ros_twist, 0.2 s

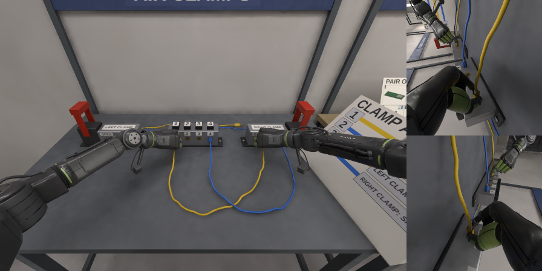R 693 -242 55, 81 2 -58, -2 100 -1, 3, tips 16 34 124, 19 59 126, 7 45 63, -10 43 56, -22 42 51. L 690 119 52, 81 -7 -59, 10 100 0, 1, tips 18 -36 124, 16 -60 125, 7 -45 63, -10 -43 56, -22 -42 50. Base. Head 0 37. Camera 108 -1 532, 80 0 -61, 0 -100 0

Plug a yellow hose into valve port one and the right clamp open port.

right_twist: {linear: {x: 0.014, y: 0.003, z: -0.001}, angular: {x: 0.00, y: 0.00, z: 0.00}}
right_gripper: {position: 0.000}
right_thumb: {thumb_x: 0.005, thumb_y: 0.022, thumb_z: -0.016}
right_index: {index_x: 0.003, index_y: -0.021, index_z: -0.015}
right_middle: {middle_x: 0.000, middle_y: 0.000, middle_z: 0.000}
right_ring: {ring_x: 0.000, ring_y: 0.000, ring_z: 0.000}
right_little: {little_x: 0.000, little_y: 0.000, little_z: 0.000}
left_twist: {linear: {x: 0.017, y: 0.002, z: -0.006}, angular: {x: 0.00, y: 0.00, z: 0.00}}
left_gripper: {position: 0.000}
left_thumb: {thumb_x: 0.002, thumb_y: -0.011, thumb_z: -0.011}
left_index: {index_x: 0.005, index_y: 0.010, index_z: -0.010}
left_middle: {middle_x: 0.000, middle_y: 0.000, middle_z: 0.000}
left_ring: {ring_x: 0.000, ring_y: 0.000, ring_z: 0.000}
left_little: {little_x: 0.000, little_y: 0.000, little_z: 0.000}
cmd_vel: {linear: {x: 0.000, y: 0.000}, angular: {z: 0.00}}
head: {pan: 0.00, tilt: 0.00}
